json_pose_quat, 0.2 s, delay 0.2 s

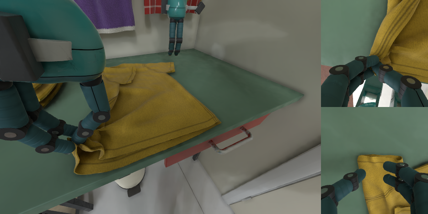R 614 -183 931, 6 0 -100, -97 22 -5, 27, tips 0 -22 146, 12 21 147, -12 21 147. L 302 71 914, -3 23 -97, 13 -96 -23, 0, tips 0 4 146, 12 -1 145, -12 -7 148. Base. Head -15 42. Camera 189 -21 1043, 72 -19 -67, -26 -97 0
{"right": {"position": [0.614, -0.183, 0.931], "rotation": [0.023, -0.623, 0.781, -0.016], "gripper": 0.027, "thumb": [0.000, -0.022, 0.146], "index": [0.012, 0.021, 0.147], "middle": [-0.012, 0.021, 0.147]}, "left": {"position": [0.302, 0.071, 0.914], "rotation": [0.118, -0.991, -0.065, 0.008], "gripper": 0.000, "thumb": [0.000, 0.004, 0.146], "index": [0.012, -0.001, 0.145], "middle": [-0.012, -0.007, 0.148]}, "base": [0.000, 0.000, 0.000], "head": [-0.261, 0.733]}

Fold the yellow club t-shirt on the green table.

{"right": {"position": [0.614, -0.183, 0.930], "thumb": [0.000, -0.023, 0.146], "index": [0.012, 0.022, 0.147], "middle": [-0.012, 0.022, 0.147]}, "left": {"position": [0.299, 0.041, 0.913], "rotation": [0.168, -0.984, -0.066, 0.012], "thumb": [0.000, -0.019, 0.132], "index": [0.012, 0.013, 0.138], "middle": [-0.012, 0.014, 0.138]}}
